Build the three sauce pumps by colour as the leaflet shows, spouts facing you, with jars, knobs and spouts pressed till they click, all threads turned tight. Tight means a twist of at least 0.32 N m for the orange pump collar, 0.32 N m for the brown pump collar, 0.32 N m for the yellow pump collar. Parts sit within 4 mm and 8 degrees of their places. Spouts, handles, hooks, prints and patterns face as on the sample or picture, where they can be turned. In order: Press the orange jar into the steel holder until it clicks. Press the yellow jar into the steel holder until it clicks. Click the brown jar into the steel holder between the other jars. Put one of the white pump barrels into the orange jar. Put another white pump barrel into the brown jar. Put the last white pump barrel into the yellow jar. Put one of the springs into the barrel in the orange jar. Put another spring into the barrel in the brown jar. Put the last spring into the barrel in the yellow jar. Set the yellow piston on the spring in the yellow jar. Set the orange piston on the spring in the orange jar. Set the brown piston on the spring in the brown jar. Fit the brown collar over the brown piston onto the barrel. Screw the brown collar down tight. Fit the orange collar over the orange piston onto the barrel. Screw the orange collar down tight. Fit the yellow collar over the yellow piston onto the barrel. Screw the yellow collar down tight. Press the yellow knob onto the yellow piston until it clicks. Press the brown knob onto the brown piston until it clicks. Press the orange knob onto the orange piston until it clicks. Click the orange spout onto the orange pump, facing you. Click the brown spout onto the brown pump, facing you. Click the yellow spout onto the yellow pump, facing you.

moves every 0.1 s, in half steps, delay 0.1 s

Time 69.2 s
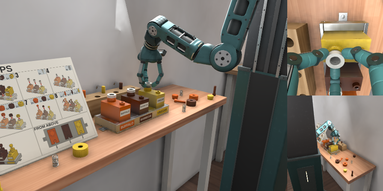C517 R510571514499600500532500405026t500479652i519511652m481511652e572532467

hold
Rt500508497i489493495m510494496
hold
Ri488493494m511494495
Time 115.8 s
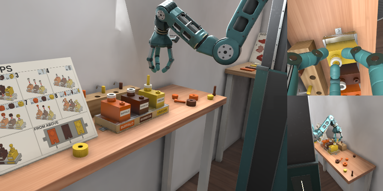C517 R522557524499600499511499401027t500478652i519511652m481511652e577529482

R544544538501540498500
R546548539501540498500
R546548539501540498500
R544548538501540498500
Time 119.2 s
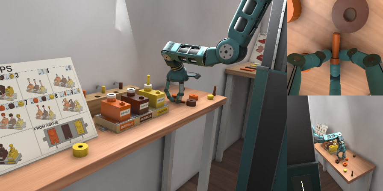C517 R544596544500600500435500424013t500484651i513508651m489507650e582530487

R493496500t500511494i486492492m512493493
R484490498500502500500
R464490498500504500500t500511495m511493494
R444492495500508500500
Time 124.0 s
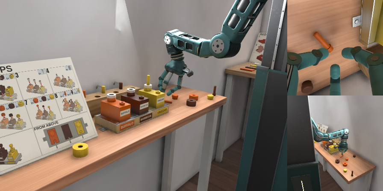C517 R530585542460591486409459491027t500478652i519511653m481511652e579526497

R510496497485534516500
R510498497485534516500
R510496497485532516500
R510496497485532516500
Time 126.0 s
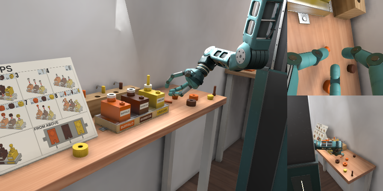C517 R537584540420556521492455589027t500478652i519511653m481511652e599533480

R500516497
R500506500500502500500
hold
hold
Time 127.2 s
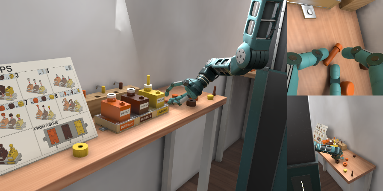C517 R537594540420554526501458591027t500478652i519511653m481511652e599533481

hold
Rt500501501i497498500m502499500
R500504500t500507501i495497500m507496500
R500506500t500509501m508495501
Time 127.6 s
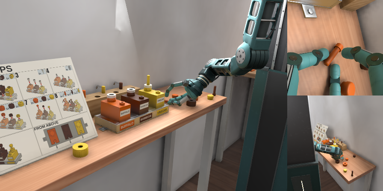C517 R537594540420554526501458591025t500480652i518510653m482510652e599533481

Rt500505500i495497500m504498500
Rt500503500i495497500m504498500
Rt500503498i496498498m504497497
Rt500508496i491495494m510494494
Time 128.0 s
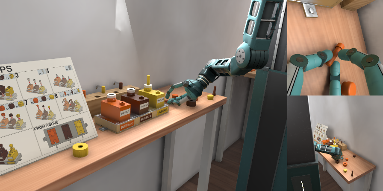C517 R537595540420554526501458591012t500486653i512507653m487507653e598533481

Rt500513493i487492491m516491490
R500498500t500507497i495497497m508495496
R500482500t500505498i501501501m506496497
R500462500
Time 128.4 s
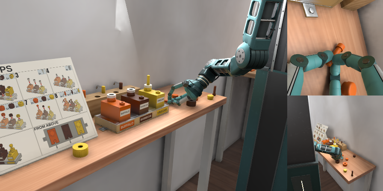C517 R537595540420554526500458591003t500487652i503502647m489507652e598533481

R500448500504494498500
R498444499509488494500
R497454498517480490500
R498468496521474488500
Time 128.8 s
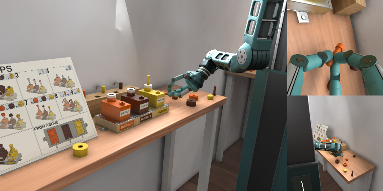C517 R537584540420556524494454589006t500487652i506504649m489507652e599533479

R498478493524472488500
R494480491524470488500
R494482488522470487500
R492482487522470487500
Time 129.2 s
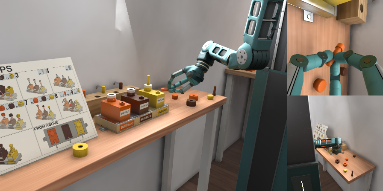C517 R536580538421559517473442576006t500487652i507504649m489507652e599533479

R492482484524472488500
R493482482524470488500
R492482481524470488500
R492482481524470488500
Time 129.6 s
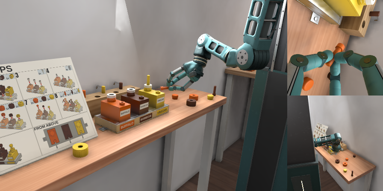C517 R535576535424564511453434558006t500487652i507504649m489507652e598533478

R490482480524470488500
R490482480524470488500
R491482478524470488500
R491482478524470488500
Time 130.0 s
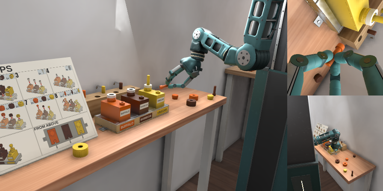C517 R533573530427568507437430534006t500487652i507504649m489507652e598533477

R490482477523470490500
R488482476523470490500
R489482474523470490500
R489482474524470491500
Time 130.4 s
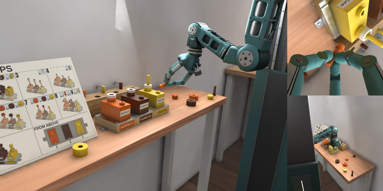C517 R531569526432573504427432508006t500487652i507504649m489507652e598533476

R489482474524470491500
R486482475523470490500
R486482475522468491500
R485482474522468491500
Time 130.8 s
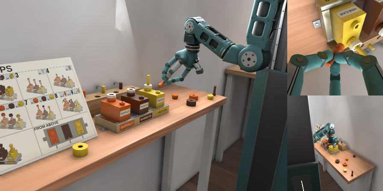C517 R529565520437578502424439477006t500487652i507504649m489507652e598533474

R484482471522468491500
R482480471522468491500
R479482472522468491500
R474482471522468491500
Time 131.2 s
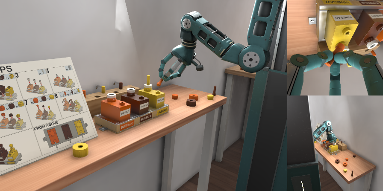C517 R526562514441581500428448455006t500487652i507504649m489507652e598533474

R472484471520468490500
R467484471520466490500
R465486469520466493500
R464486468520466493500
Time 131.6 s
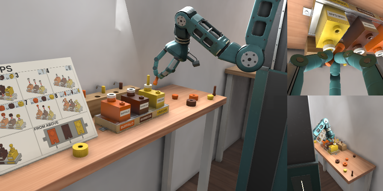C517 R520559508447585500438461432006t500487652i507504649m489507652e595533474

R461486469519466494500
R461488469519466494500
R458488469520466497500
R457490468520466497500
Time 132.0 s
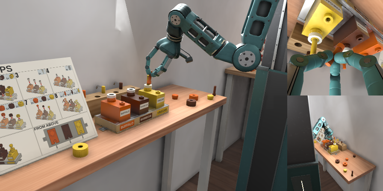C517 R513556502451587500455475414006t500487652i507504649m489507652e590533474

R457490468518466499500
R455490467520464500500
R456492465519464502500
R456492465519464502500
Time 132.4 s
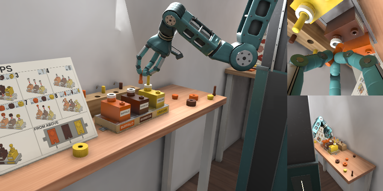C517 R503554495452588500478488403006t500487652i507504649m489507652e586532473

R455492467519466504500
R455494467518466506500
R456496465518466506500
R458496466518464506500
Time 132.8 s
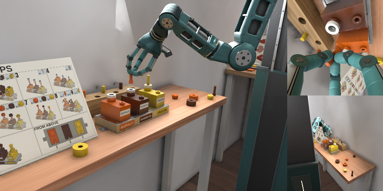C517 R494553488450587499502501400006t500487652i507504649m489507652e584532471

R457496468517464508500t500506497m505496497
R458498469517464508500
R463502470518466509500
R466506472517466510500m506495497
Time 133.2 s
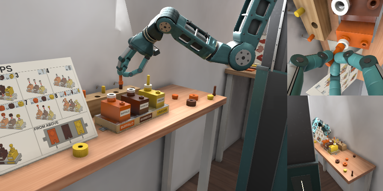C517 R486552481446584497527514405006t500487652i507504649m488507652e582531470

R472512477517466510500
R479514482516468509500
R488522489512478507500i499500499m507495496
R495526496506488505500i501500500m506495497
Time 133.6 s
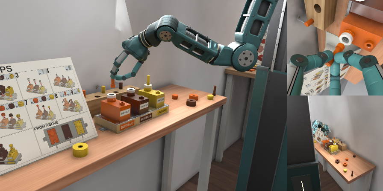C517 R480555476442581494547527416006t500487652i507504649m488507652e584532470

R498520499503494502500m506495496
Rm506495497
hold
R502500501
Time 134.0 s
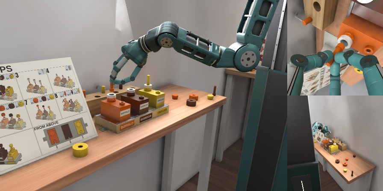C517 R480558476441581494549530418006t500487652i507504649m488507652e586532470

hold
hold
R500502500497498500500
R500506500493496502500
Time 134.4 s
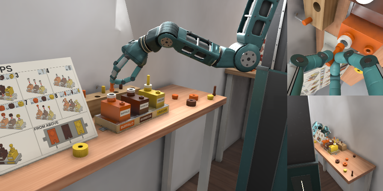C517 R480558476441581494549530418006t500487652i507504649m488507652e586532470

R500518503
R502530501
R500528500
R500520500
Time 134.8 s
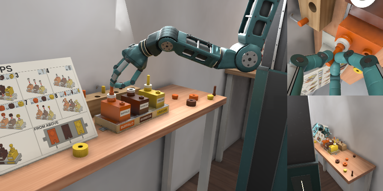C517 R480562476440580490550528418006t500487652i507504649m488507652e588532471

R500516500
R500516500
hold
R500508500500500497500t500506497i498499499m508494495
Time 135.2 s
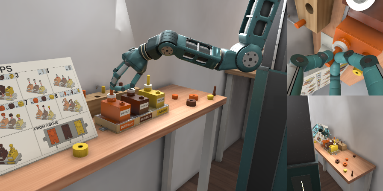C517 R480564476440579490550528418006t500487652i507504649m488507652e588532471

Rt500507496i497498498m510493494
Rt500508496i495497497m511493493
Rt500507497i497498498m509494495
R502502501t500502500i501500501m503498499
R502498501t500499500i503502501m499500500
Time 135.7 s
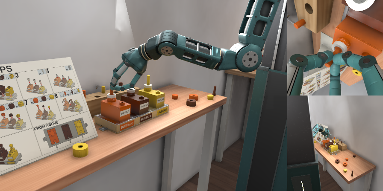C517 R480564476440580490550528418003t500488651i504502647m489506652e588532471

R500496500t500499500i504502502m499501500
R498494499t500498500i504502501m498501500
Rt500498500i504502501m498501500
Rt500494500i507504501m495503500
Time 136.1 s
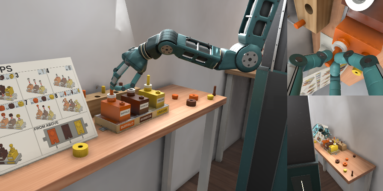C517 R480564476441580490551527418009t500486652i507504648m487508652e588532471

Rt500494500i508505503m495503500
Rt500495500i508505503
R500498500
R500482500
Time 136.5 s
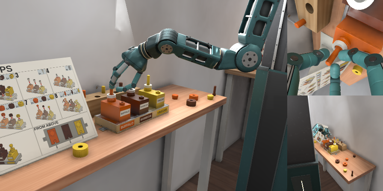C517 R480563476441580490551527418022t500480652i515509651m482510652e588532471

R500464503i502501501
R502448504500502493500
R510444510499506484500
R526454525500508477500
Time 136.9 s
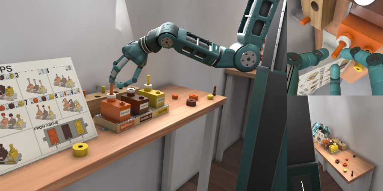C517 R480557476442581491551527418026t500479652i518510652m481511652e586532471

R546474542499512472500
R564488558498514469500
R577496567498514469500
R582504571499514472500
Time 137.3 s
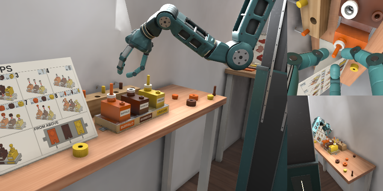C517 R489551484457590494548517414026t500479652i518510652m481511652e581531472

R583508572499514474500
R582512571498516476500
R581512573500516477500
R581516573500516480500
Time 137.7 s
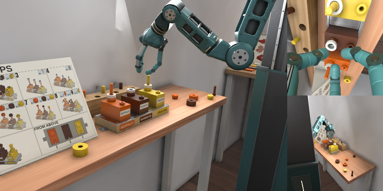C517 R506552499474596496541508409026t500479652i518510652m481511652e584532475

R582518571500516483500
R582518571501516486500
R582520571500516487500
R580520570500516490500
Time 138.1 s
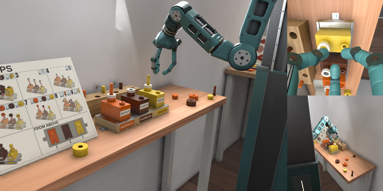C517 R523556514485599498531503405026t500479652i518510652m481511652e589533476

R580522570500516490500
R580522570502516491500
R582522571502518491500
R583522569502518491500
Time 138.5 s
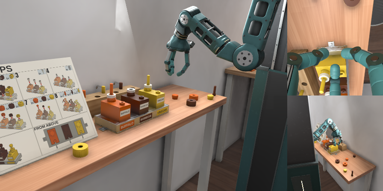C517 R539560529492600498521500402026t500479652i518510652m481511652e594533476

R583522569502518491500
R583522569502516494500
R580522570502516494500
R583522569502516494500
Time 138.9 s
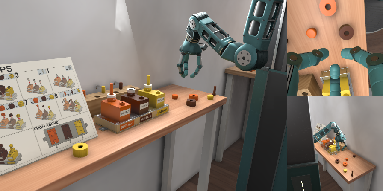C517 R556565543496600499508500400026t500479652i518510652m481511652e597533477

R583520569501516496500
R584520568502516497500
R581522568502516497500
R584524568502516497500
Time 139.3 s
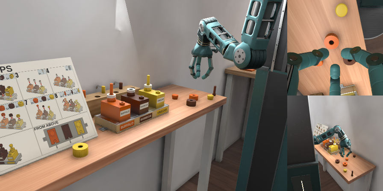C517 R573569557499600500497500400026t500479652i518510652m481511652e597533482

R583524567501516498500
R581526563501516498500
R571528558501514498500
R553530542501512498500
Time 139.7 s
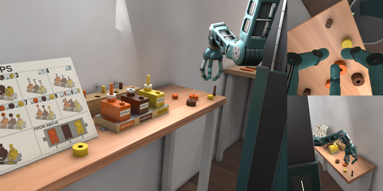C517 R590574571500600500486500401026t500479652i518510652m481511652e598531490

R534528525500508500500
R514518511
hold
R500500500
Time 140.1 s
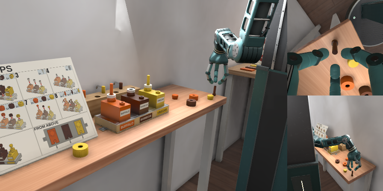C517 R598580578500600499480499402026t500479652i518510652m481511652e599530495

hold
hold
R500510500
R498520499
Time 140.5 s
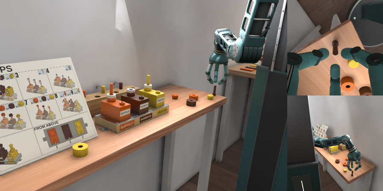C517 R599580578500600500480500402026t500479652i518510652m481511652e599530495

R500532497
R500536500
R500530500
R500518500
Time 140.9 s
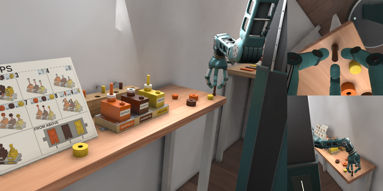C517 R598586578500600499480499402026t500479652i518510652m481511652e599530495

R500508500
hold
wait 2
Rt500505500i496498500m505497500
Rt500510500m509495500
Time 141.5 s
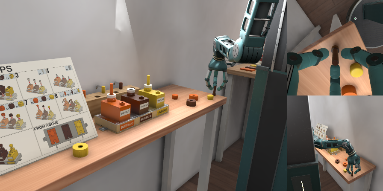C517 R598588578500600500480500402026t500479652i518510652m481511652e599530495

Rt500504500m504498500
Rt500504500i496498500m505497500
Rt500502500i496498500
Rt500503500i496498500
